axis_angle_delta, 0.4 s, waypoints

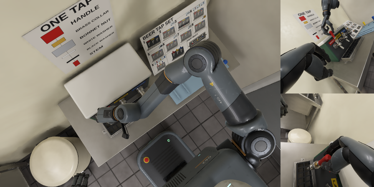R 475 106 1059, 0 0 -100, 70 72 0, 16, tips 16 29 124, 25 63 124, 6 61 124, -13 41 58. L 330 370 977, 37 -39 -84, -60 59 -54, 22, tips 17 -27 123, 25 -66 124, 6 -66 125, -14 -66 121. Base. Camera 316 44 2107, 15 -12 -98, -64 -76 0

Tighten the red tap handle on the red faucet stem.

right position: 0.0 0.1 0.1; rotation: 0.00 -0.01 -1.00 52.2; gripper: 0.2; thumb: 0.2 1.2 -0.3; index: -0.1 -0.6 -0.2; middle: 0.0 -0.4 -0.2; ring: 0.0 0.0 0.0
left position: 0.0 0.1 0.0; gripper: 2.2; thumb: 0.0 0.1 0.0; index: 0.0 0.0 0.0; middle: 0.0 0.0 0.0; ring: 0.0 0.0 0.0
base: 0.0 0.0 0.0
